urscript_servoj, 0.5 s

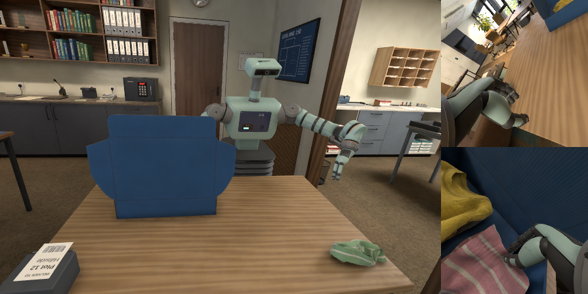R joints 26 39 42 88 78 -119 13, 464 -567 75, -6 0 -100, 100 1 -6, 0, tips 12 29 105, 18 40 105, 2 40 106. L joints 62 58 -31 91 105 -87 17, 590 227 172, 0 0 -100, -71 70 0, 34, tips 13 -16 105, 18 -63 105, 4 -63 105. Torso joints 210. Base. Camera 1302 -373 566, -93 14 -35, 13 99 5
servoj([0.4544, 0.6773, 0.7374, 1.5364, 1.3627, -2.0737, 0.2201]) # right
rq_move(255) # right
set_thumb([0.012, 0.029, 0.105]) # right
set_index([0.018, 0.040, 0.105]) # right
set_middle([0.002, 0.040, 0.106]) # right
servoj([1.0780, 1.0157, -0.5393, 1.5820, 1.8340, -1.5114, 0.2917]) # left
rq_move(147) # left
set_thumb([0.013, -0.016, 0.105]) # left
set_index([0.018, -0.063, 0.105]) # left
set_middle([0.004, -0.063, 0.105]) # left
set_torso([0.210])
set_base([0.000, 0.000, 0.0000])

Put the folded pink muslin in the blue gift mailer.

servoj([0.5449, 0.6849, 0.6520, 1.3517, 1.2253, -1.9549, 0.1342]) # right
set_thumb([0.015, 0.053, 0.095]) # right
set_index([0.016, 0.025, 0.097]) # right
set_middle([0.004, 0.032, 0.101]) # right
servoj([1.0786, 1.0166, -0.5389, 1.5828, 1.8349, -1.5120, 0.2923]) # left
set_base([0.000, 0.000, 0.0001])
